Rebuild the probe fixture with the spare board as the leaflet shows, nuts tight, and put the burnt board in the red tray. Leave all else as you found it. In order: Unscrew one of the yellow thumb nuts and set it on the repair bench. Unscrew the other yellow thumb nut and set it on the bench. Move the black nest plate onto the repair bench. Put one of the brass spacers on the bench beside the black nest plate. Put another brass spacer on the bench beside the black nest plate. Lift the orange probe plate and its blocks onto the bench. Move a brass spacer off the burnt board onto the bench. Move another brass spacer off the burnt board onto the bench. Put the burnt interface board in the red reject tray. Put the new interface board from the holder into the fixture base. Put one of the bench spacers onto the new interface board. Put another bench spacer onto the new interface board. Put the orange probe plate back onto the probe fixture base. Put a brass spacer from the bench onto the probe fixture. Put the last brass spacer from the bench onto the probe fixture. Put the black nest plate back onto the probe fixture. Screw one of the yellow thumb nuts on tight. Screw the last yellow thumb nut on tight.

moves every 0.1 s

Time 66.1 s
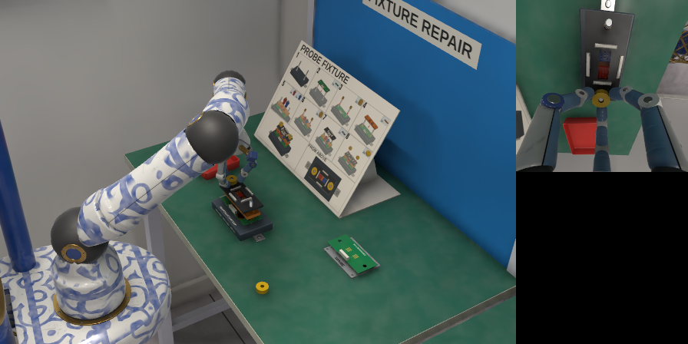C537 R487761593500600500400500491026t500478646i518510645m482510647e482679514

R500500500499553500500t500496500i503502500m497501500
R500499500500558500500t500498500i501501500m497500499
R500499500500558500500i501501500m497501499e483483507
R500500499499558500500t500499500i501501501m497502500
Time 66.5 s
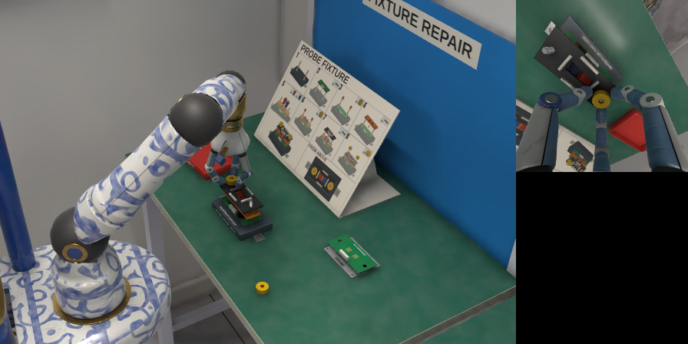C537 R487761593500600500435500576032t500475646i520512645m479511646e475672517

R500500500499559500500i502501501
R500499500500558500500i502501501e483488508
R500499500500558500500m499501500
R500500500500559500500
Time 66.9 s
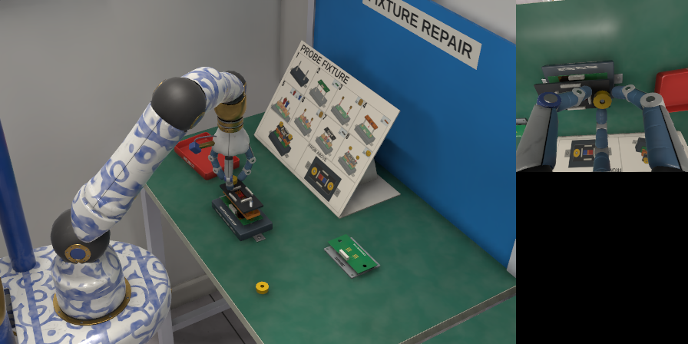C537 R487761593500600500518500598035t500474646i522513646m477513646e467666521

R500500500499559500500i501500500
R500499500499559500500e486492509
R501499500500559500500
R500500500500558500500
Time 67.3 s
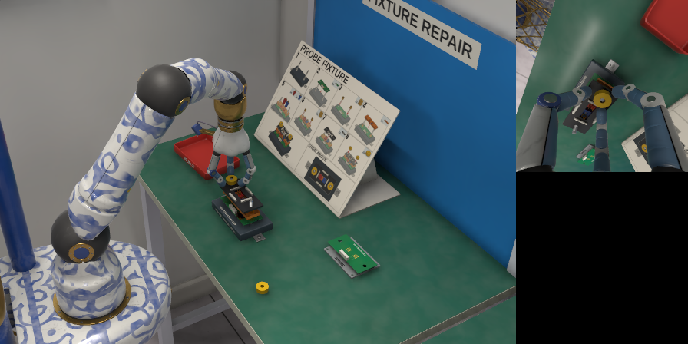C537 R487761593500600500588500548036t500474646i523513646m477513646e460662525

R500500500500558500500
R500500500499559500500
R500500499499558500500e490496507
R500499500499558499500
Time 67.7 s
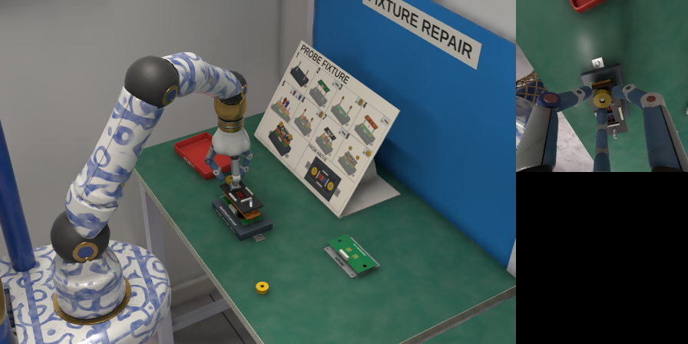C537 R487761593500600500593500462036t500474646i523513646m477513646e455660529

R500499500499558499500
R500500500500559500500
R500500500500559500500e492498505
R500500500499558500500
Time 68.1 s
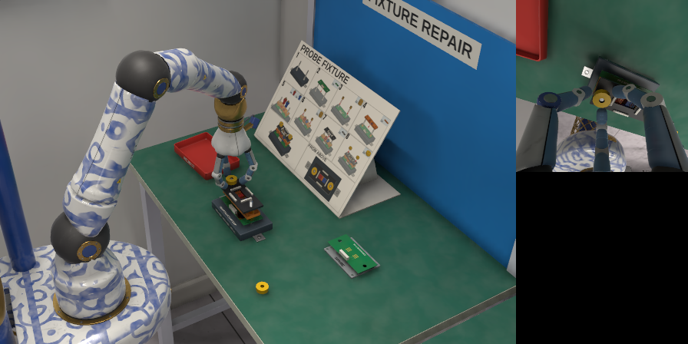C537 R487761593500600500529500404036t500474646i523513646m477513646e450659532

R500500500499557500500
R500499500500547499500
R500499499500535499500
R500500499499519500500
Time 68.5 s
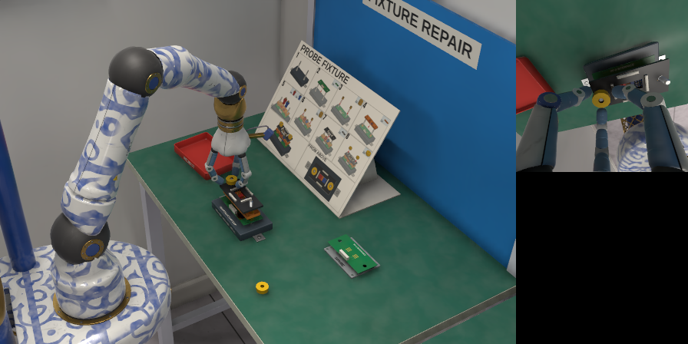C537 R487761593500600500467500406036t500474646i523513646m477513646e447658534

R500500500499506500500
R500500500500501500500
hold
Rt500502500i498500500m502499500
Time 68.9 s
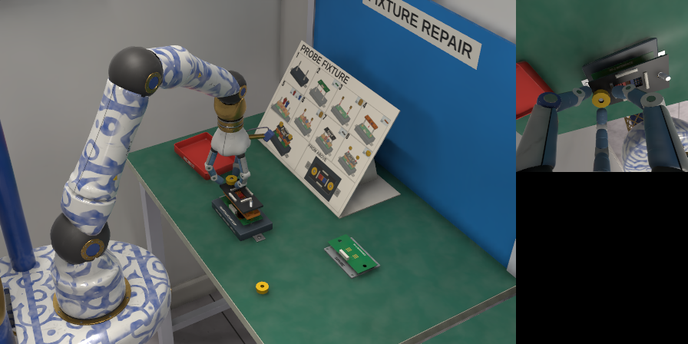C537 R487761593500600500464500407036t500474646i522513646m477513646e447658534

R500500500500499500500t500504500i497498500m504498500
R500501500
R500501500500499500500t500504500i497498500m504498500
R500500500500499500500t500504500i497498500m504498500
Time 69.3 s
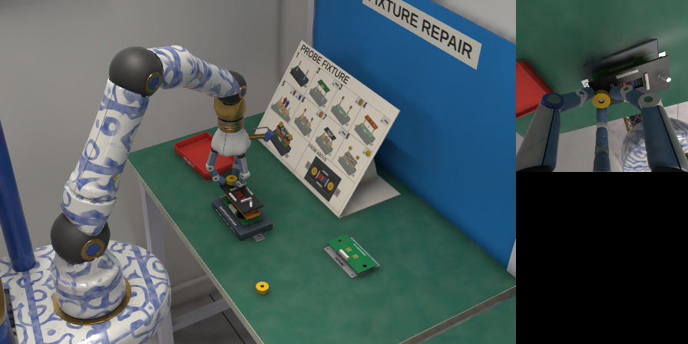C537 R487761593500600500466500406028t500478646i519511646m481511646e447658534

R499500500500499500500t500499500i497498500m504498500
R499501500500497500500t500499500i497498500m504498500
R500500500500486500500i496498500m504498500
R500500500500472500500t500504499i497499499m503498499
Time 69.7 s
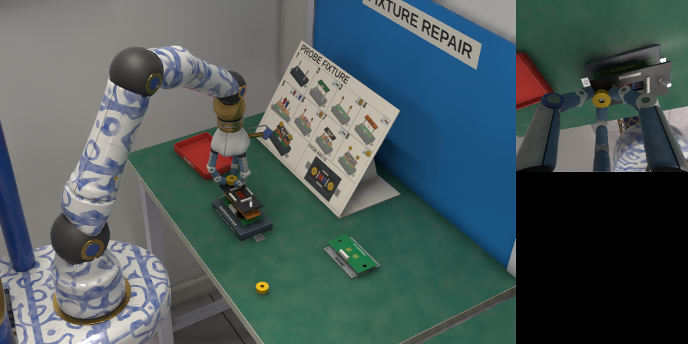C537 R487761593500600500475500403025t500477647i517510646m484509647e447658534

R500500500500458500500t500508497i492496496m508496495e509502493
R500500500501448500500t500512495i488492493m513494492
R501500500501443501500t500510496i487491493
R500499500501442500500m513495494
